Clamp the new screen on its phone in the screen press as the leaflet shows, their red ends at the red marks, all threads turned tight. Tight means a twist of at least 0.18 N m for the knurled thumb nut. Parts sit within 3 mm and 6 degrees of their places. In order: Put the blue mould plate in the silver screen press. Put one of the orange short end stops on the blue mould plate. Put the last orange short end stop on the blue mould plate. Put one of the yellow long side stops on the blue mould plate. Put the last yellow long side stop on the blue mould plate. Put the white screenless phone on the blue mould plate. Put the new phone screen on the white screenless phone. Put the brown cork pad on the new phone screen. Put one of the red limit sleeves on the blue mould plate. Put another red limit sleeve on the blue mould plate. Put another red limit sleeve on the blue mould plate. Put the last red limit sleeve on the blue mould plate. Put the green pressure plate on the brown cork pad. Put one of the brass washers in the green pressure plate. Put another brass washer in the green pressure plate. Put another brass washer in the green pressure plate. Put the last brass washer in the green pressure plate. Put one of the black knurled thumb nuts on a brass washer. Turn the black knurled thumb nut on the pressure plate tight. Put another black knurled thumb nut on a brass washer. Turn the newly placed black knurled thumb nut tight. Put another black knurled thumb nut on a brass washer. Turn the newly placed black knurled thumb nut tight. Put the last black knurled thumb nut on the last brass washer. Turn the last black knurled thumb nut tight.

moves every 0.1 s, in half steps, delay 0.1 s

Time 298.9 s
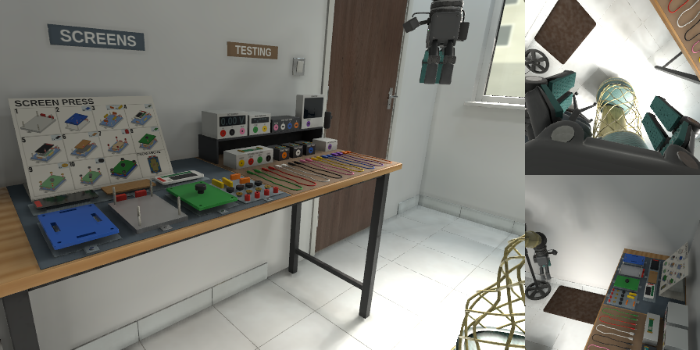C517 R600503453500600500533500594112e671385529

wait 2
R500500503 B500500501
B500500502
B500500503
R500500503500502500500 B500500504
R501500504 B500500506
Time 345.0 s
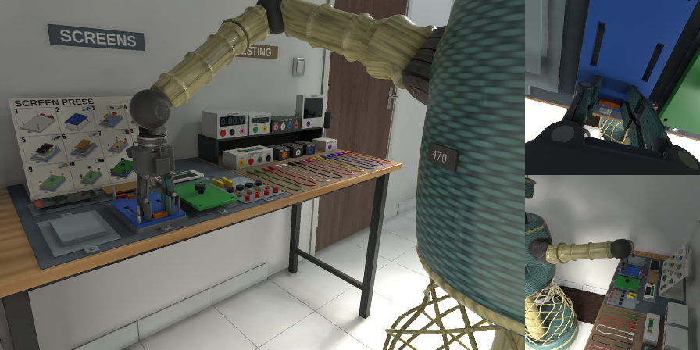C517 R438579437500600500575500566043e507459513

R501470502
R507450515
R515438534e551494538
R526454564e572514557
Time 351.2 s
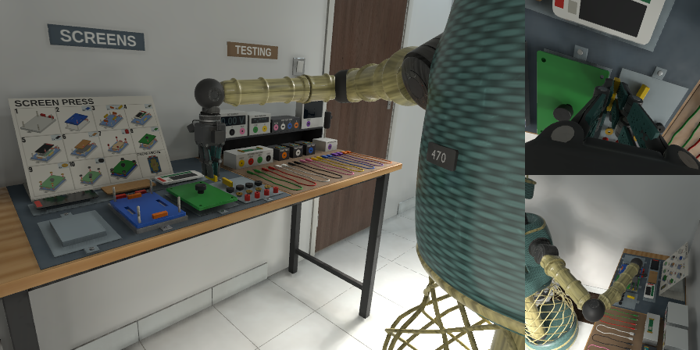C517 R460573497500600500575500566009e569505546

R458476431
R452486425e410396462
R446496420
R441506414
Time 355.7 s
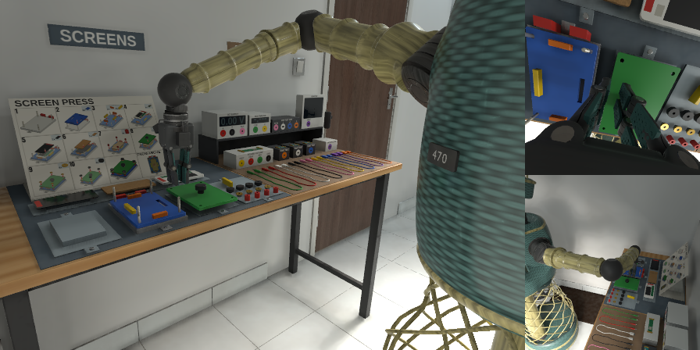C517 R445570473499600499579501561017e536468533

R552500568502504499500
R549504561502504499500
R545506556502504499500
R545510556e578624517
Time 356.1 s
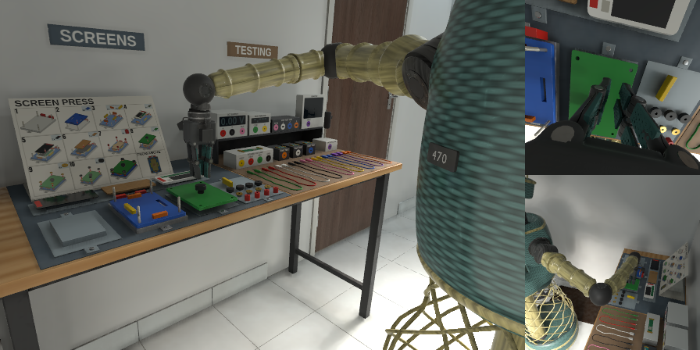C517 R457571487499600499580501559017e559489544

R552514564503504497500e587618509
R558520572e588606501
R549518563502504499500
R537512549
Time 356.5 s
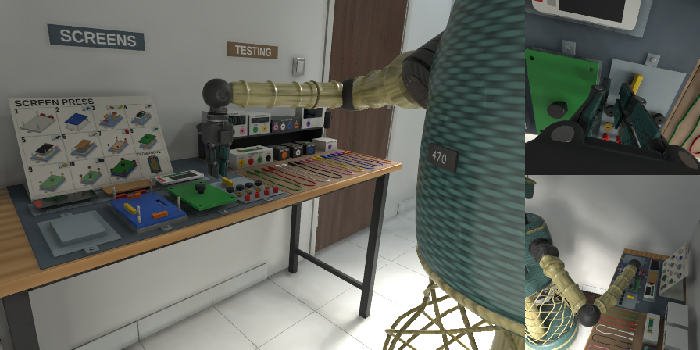C517 R468574501500600499582501558017e578516546

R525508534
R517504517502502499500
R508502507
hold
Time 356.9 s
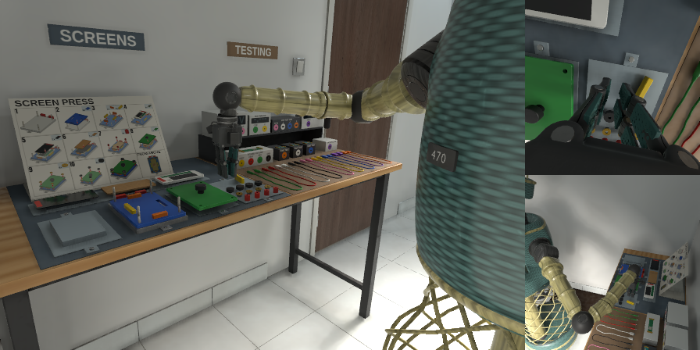C517 R474576507500600499583501556017e588526545

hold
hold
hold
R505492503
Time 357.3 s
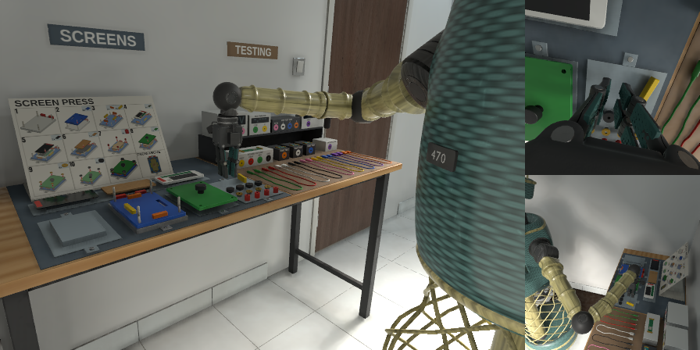C517 R474576508500600499583500556017e588526545

R512486511500504500500
R525492528500508500500
R538504544500512500500
R541508544502512499500e550546485
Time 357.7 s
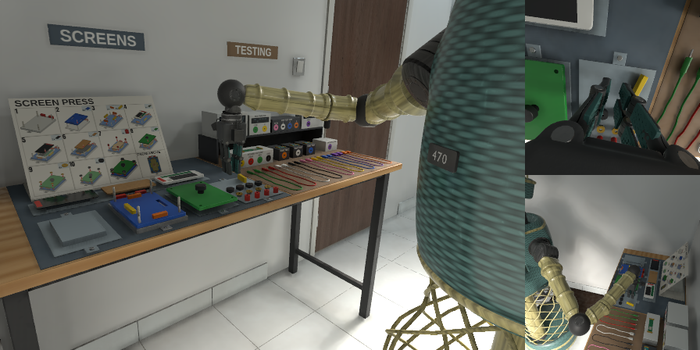C517 R478575512500600499585501553017e592529544

R535506536502510499500
R523502525502506499500
R514502511502504499500
R507498502
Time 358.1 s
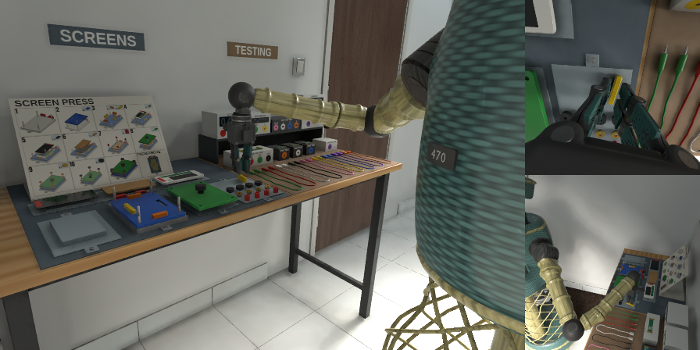C517 R484576519500600499588500548017e600537541

hold
R500498497
hold
hold
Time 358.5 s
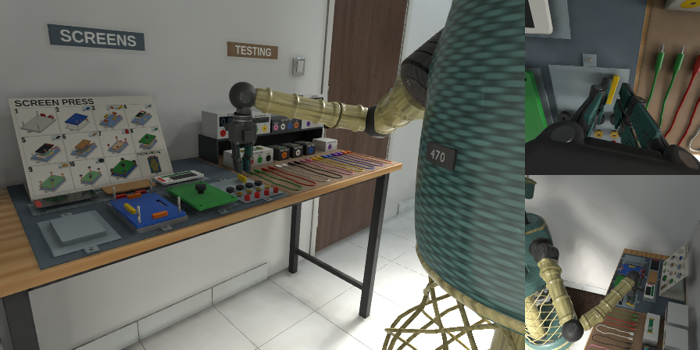C517 R485576520500600500588500547017e601537541

R500506497501500502504
R499512498
R500518500
R500520500
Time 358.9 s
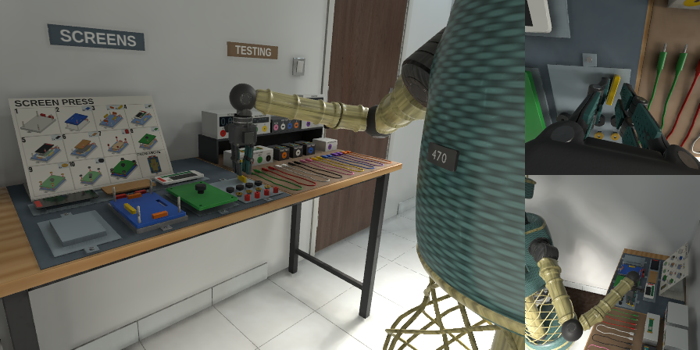C517 R485578519500600500588500547021e602538541

R501518502
R500512500
R500504497500498500500
R500498497
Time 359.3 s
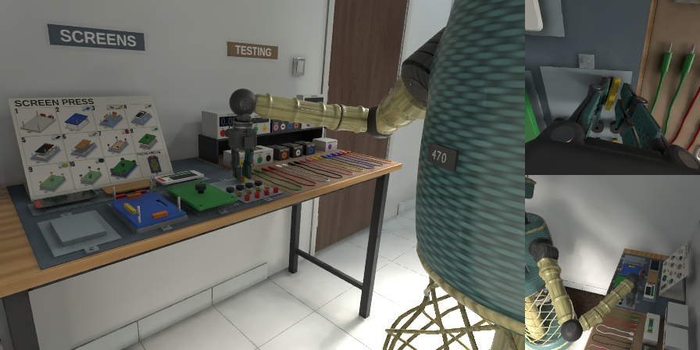C517 R485581520500600500588500547021e602538540

R500496497500500500500
hold
hold
hold
R502500499500500500479
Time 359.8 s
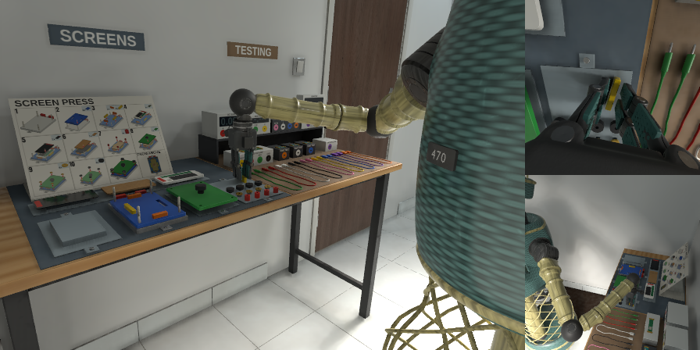C517 R485581520500600500588500547021e602538541

hold
R500500500
hold
R499492498
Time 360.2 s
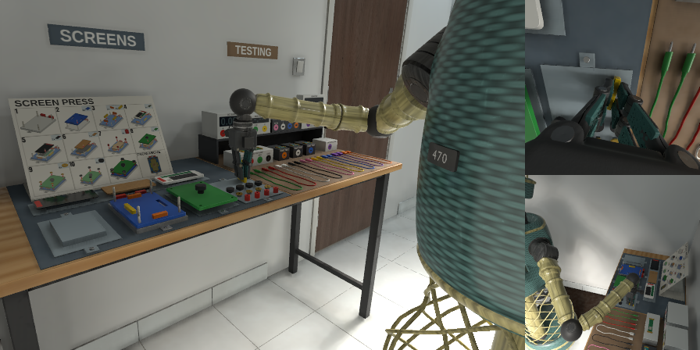C517 R485581519500600500588500547009e602538541

R498476494e493502501
R484466477500498500500e474490506
R462464446500494500500e449462516
R443466420500492500500e420434521
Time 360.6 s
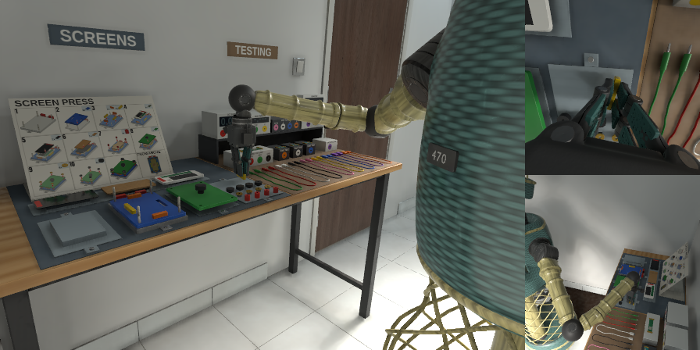C517 R483577518500600500588500548009e600537541

R433470405500492500500e401412521
R433474405500490500500
R437476409498490501500
R442480416497492503500
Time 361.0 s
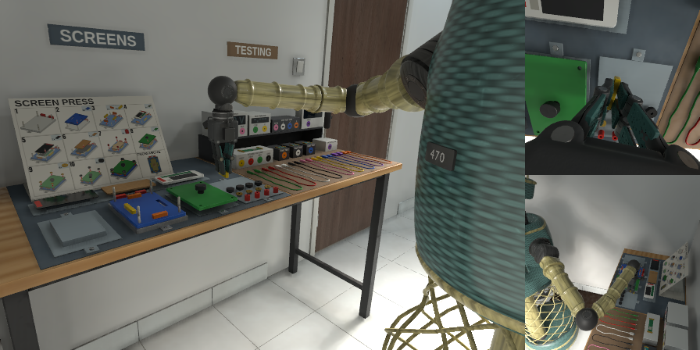C517 R469571500501600501585499553009e579517546

R448486423498492501500
R451490429498494501500
R452496431498494501500e415386471
R449502428498492501500e404394457
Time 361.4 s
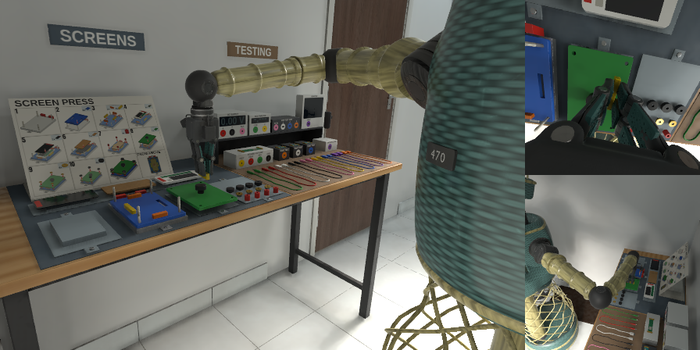C517 R457568484501600501582499558009e558489544

R442508426498492501500e396412448
R444520427498492501500
R446530430497492503500
R454528437498494501500
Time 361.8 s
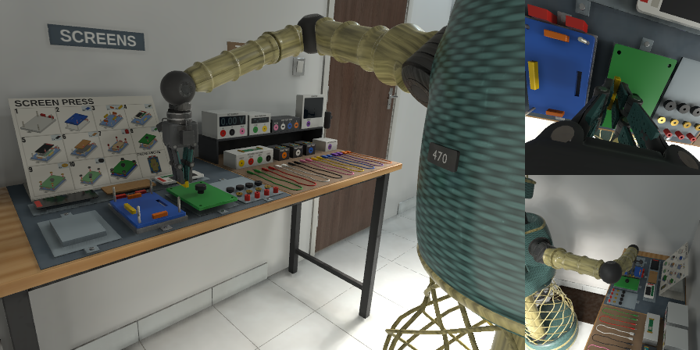C517 R445570468501600501578499562009e535469533

R464522446498496501500e433464449
R475516463498496501500e455478464
R484510477
R491506489
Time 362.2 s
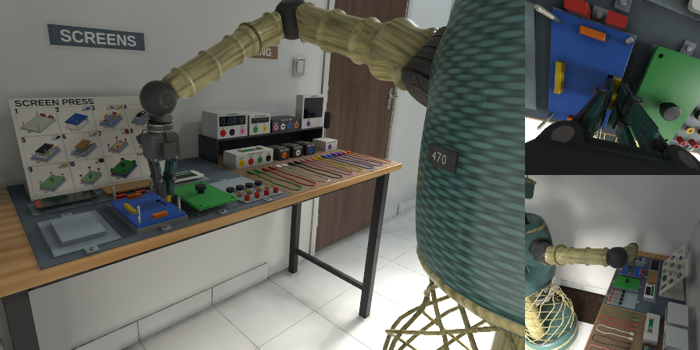C517 R437575457500600501576499565009e520461523

R496500495
hold
hold
hold
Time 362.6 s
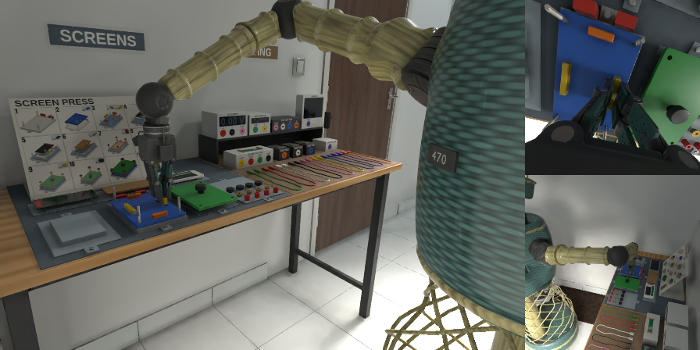C517 R436576455500600500575500566009e518461521

hold
R502500499
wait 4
R502500499
R503502497
R503504497
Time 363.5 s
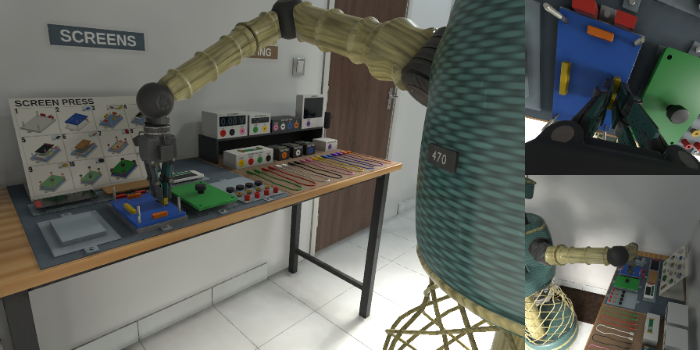C517 R436576455500600500575500566009e518461521

R500506497
R499506498
R500506500
R502510499
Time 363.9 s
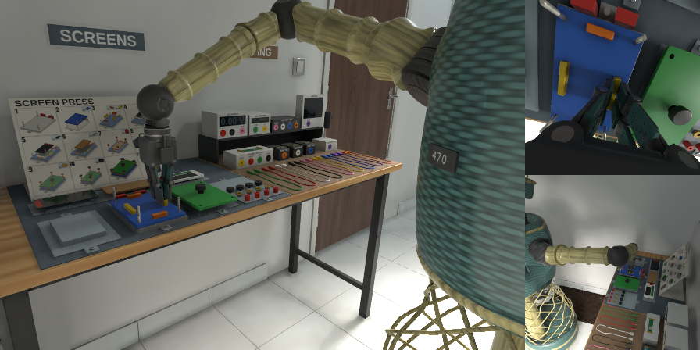C517 R436577455500600500575500566009e518461521

R502510499
R500506497
hold
R502502499
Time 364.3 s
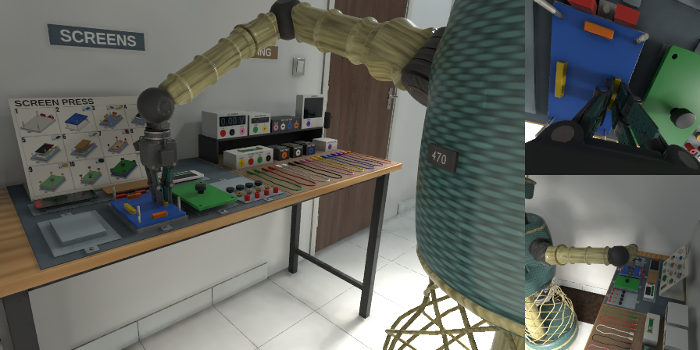C517 R436579455500600500575500566009e517461521

hold
hold
R500500500
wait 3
R502500499500500500510
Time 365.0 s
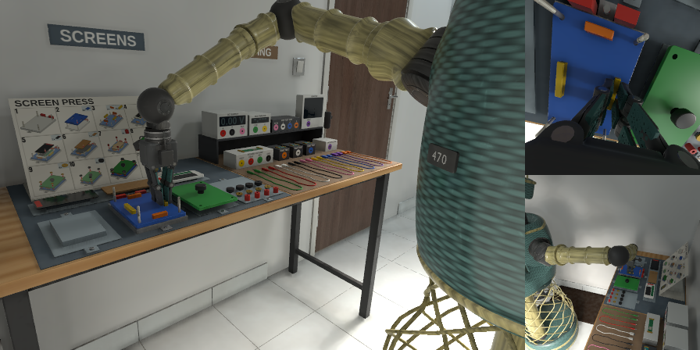C517 R436579455500600500575500566009e517461521

R502500499500500500508
hold
hold
R499496498
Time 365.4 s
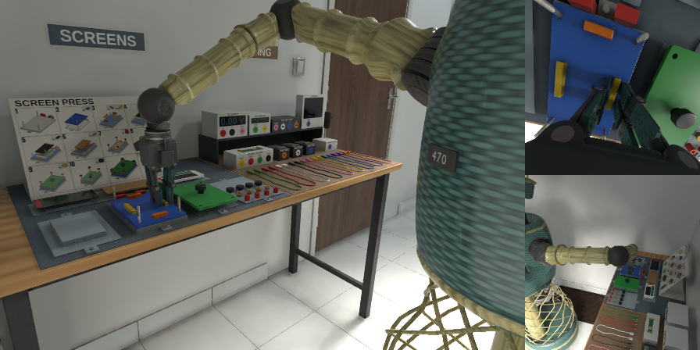C517 R436579455500600500575500566017e517462521

R500486500500498500500
R499474506502494499500
R495462529503474495500
R488452558507450489500e523498515
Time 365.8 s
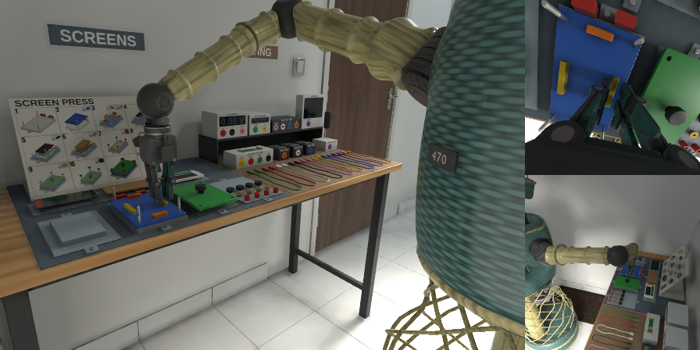C517 R436575457501600501572499569017e518461521

R486456578509436485500e520504515
R484464588509426482500e512502508
R483482591508422481500e501504502
R485500592505422478500e493506498
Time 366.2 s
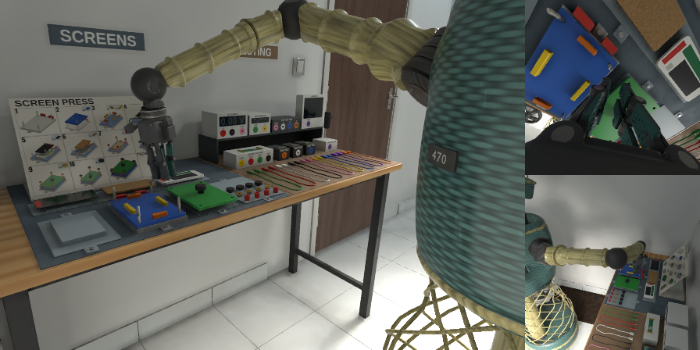C517 R433567474510599508529489595017e522461524

R485516592504422476500e485510494
R483522593503424475500e481514492
R484524588500428474500e480514491
R486522578498434476500e478512489
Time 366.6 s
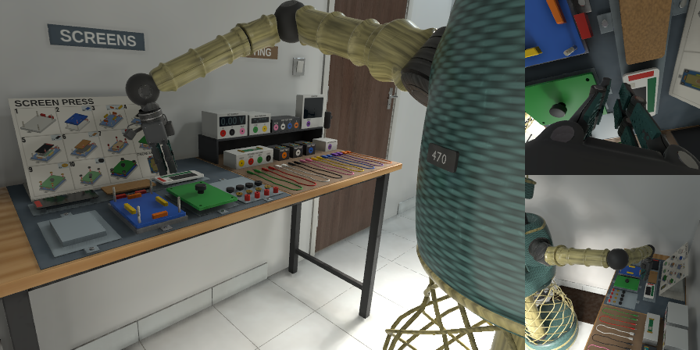C517 R430569492519597516478488597017e520463524

R490518564498446478500e478512489
R492514550499458483500e482510491
R494508533501470489500e487506493
R495504519502482493500
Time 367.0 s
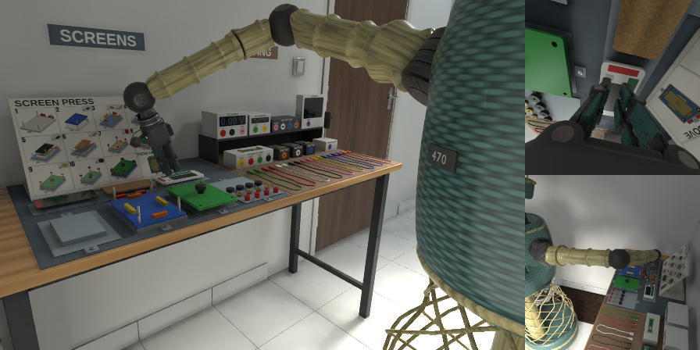C517 R428574508527593523437499578017e517466522

R499502508500492497500
hold
hold
hold
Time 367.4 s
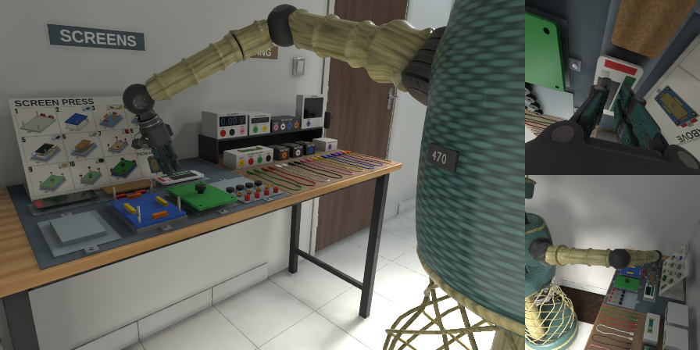C517 R428574510528593525433500574017e516466521

hold
R499502498500500500540
R500504500500500500540
R502508499500500500540
R503510497500500500540
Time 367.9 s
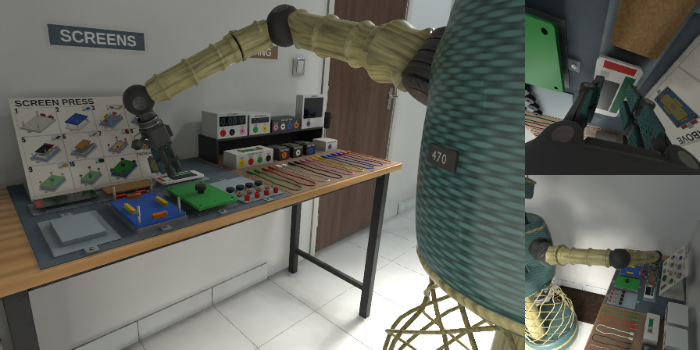C517 R427575510528593525433500574051e515467521

R503512497500500500526
R502512499
R502510499
R502510499
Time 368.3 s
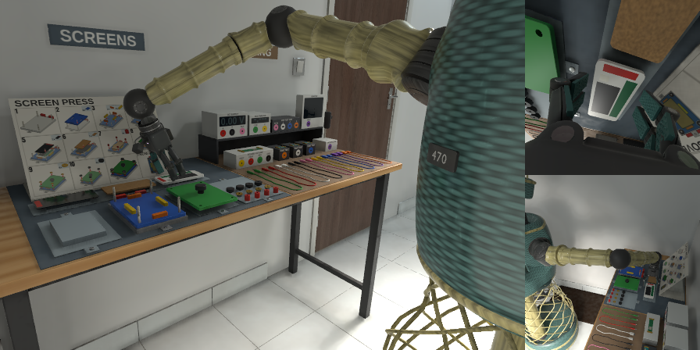C517 R428578509528593525433500574084e514467521

R502508499
R502504499
hold
hold
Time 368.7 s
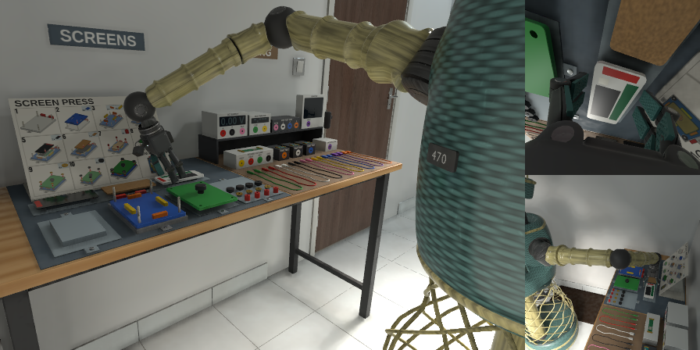C517 R428580509528593525433500574084e514468521

R500498497500500500476
hold
hold
hold
hold
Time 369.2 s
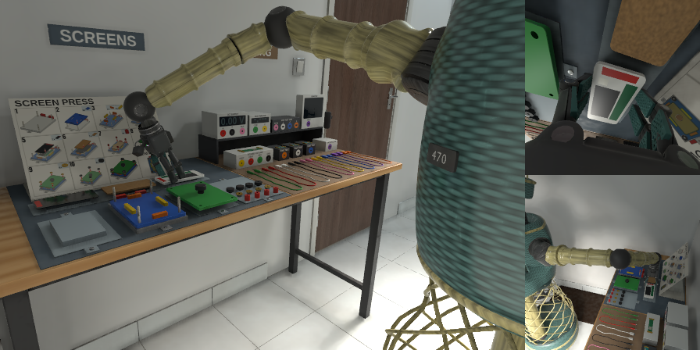C517 R428580509528593525433501574071e514468521

R500488497500504500500
R500476490501510502500
R499464467499524506500e507492502
R497460446498542510500e507492502
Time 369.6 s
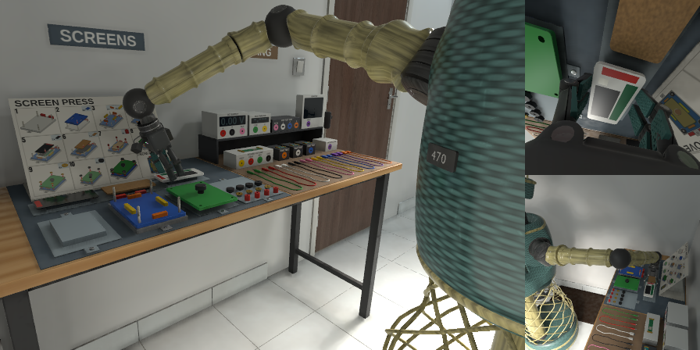C517 R428577508528593523437500578071e514467521

R494460433496552511500e500488497
R495460427496558508500e502484496
R497466426495560507500
R497472426495560507500
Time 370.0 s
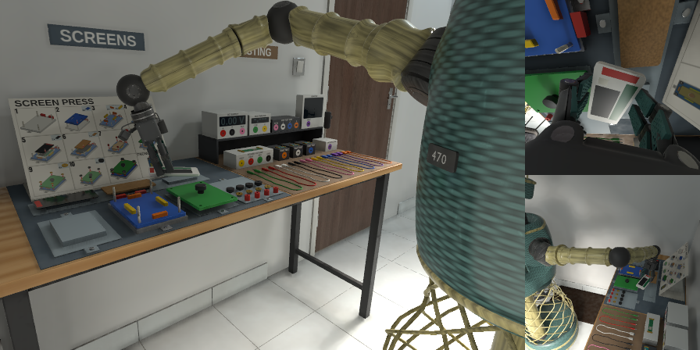C517 R426568493528596510473498596071e515464520

R494480425495562504500
R494488425496562501500e486496489
R494496425495560497500e487500490
R497500426493560495500e487500490
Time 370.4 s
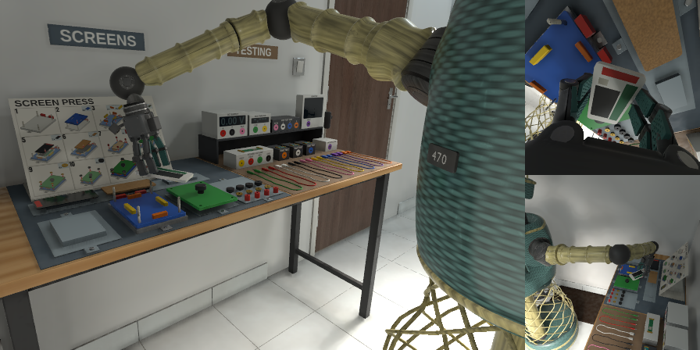C517 R425565479526596496513500599071e514462518

R495498427495560494500e487496487
R496500428495558494500e484498487
R497510438495550491500
R498522450495540491500
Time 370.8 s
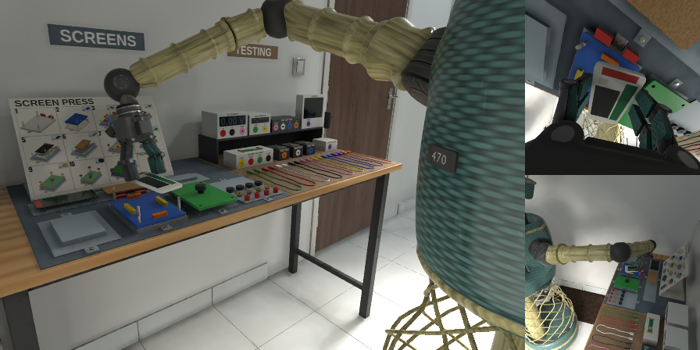C517 R423566462525595480559502580071e510461516

R497534464495528494500
R498536476497520497500
R500526484499512498500
R501514492499506498500
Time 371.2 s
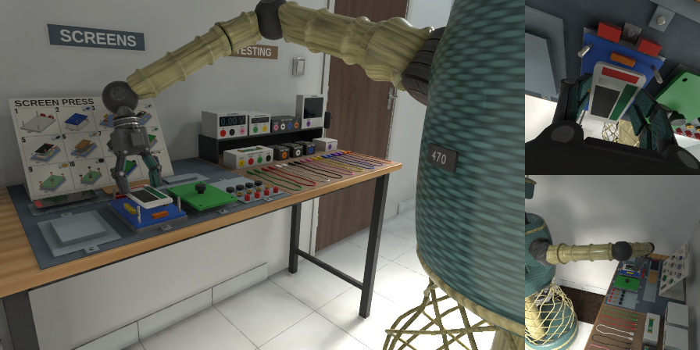C517 R423573455525593473574500567071e506462513

R500506497
hold
hold
hold
hold
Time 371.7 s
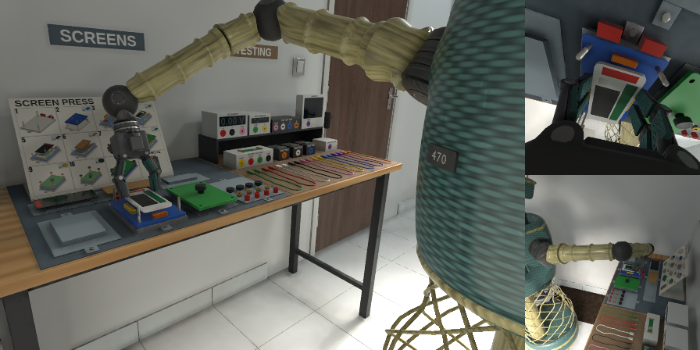C517 R423574455525593472575500566071e505463512

R500498497
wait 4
R502500499500502500500
R500502497
R500504497e500508503
R500506497
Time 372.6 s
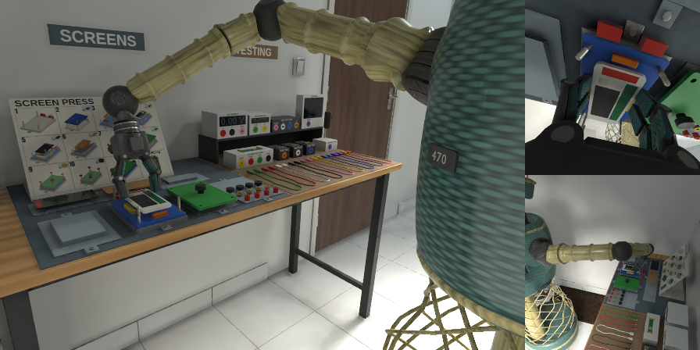C517 R423575454524593472576500565071e505463512

R500508500
R500508500
R502508499
R502506499
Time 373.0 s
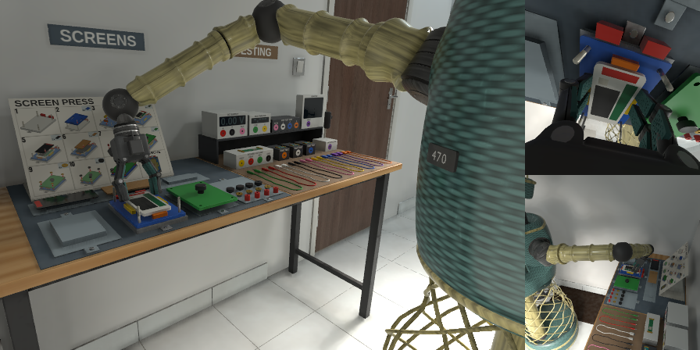C517 R423577454525593472576500565071e505465512

R502504499
R502502499
hold
hold
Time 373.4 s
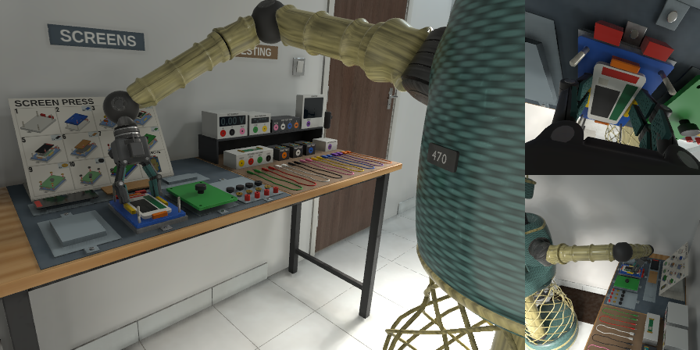C517 R423578454524593472576500565071e504465512

hold
R499502498500500500510
R499502498500502500509
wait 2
R502492499500498500500
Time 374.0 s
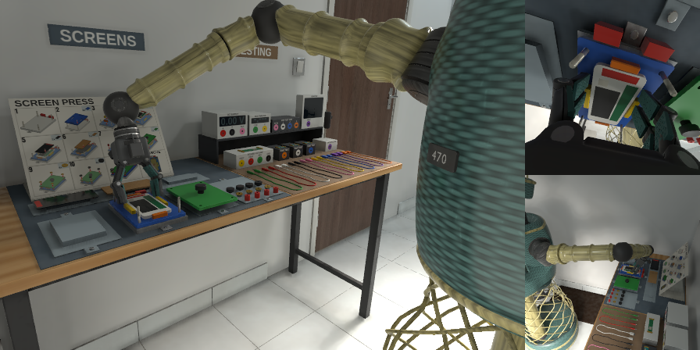C517 R422578454524593471576500565080e504465512

R497478500501496502500
R476472499502482506500
R448476499502460512500e468500470
R422488499503442516500e449510453
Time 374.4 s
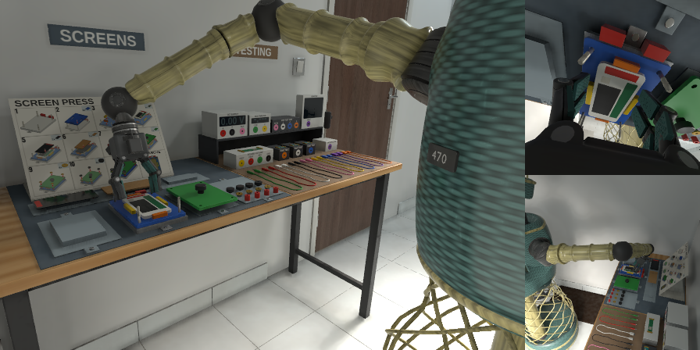C517 R420575454524593473572501569080e504464511

R408500500504430517500e438514439
R400504501504424517500e435520432
R403506501504424515500e434524428
R403508501506424511500e437526422
